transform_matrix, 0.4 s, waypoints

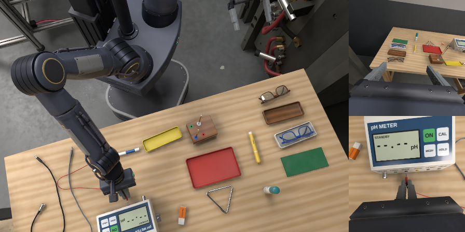R 239 -624 31, 31 -39 -87, -78 -63 0, 5. L 446 76 240, 56 -68 -47, -76 -64 2, 110. Camera 396 -542 1022, -10 25 -96, 93 36 0
right matrix: 0.546 -0.777 0.313 0.239 -0.675 -0.629 -0.386 -0.624 0.497 0.000 -0.868 0.031; gripper: 0.005
left matrix: 0.318 -0.765 0.560 0.446 -0.348 -0.644 -0.681 0.076 0.882 0.021 -0.471 0.240; gripper: 0.110

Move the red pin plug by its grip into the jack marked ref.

right matrix: 0.546 -0.777 0.312 0.244 -0.674 -0.629 -0.387 -0.631 0.497 0.001 -0.868 0.031; gripper: 0.000
left matrix: 0.318 -0.765 0.561 0.446 -0.348 -0.644 -0.681 0.076 0.882 0.021 -0.470 0.240
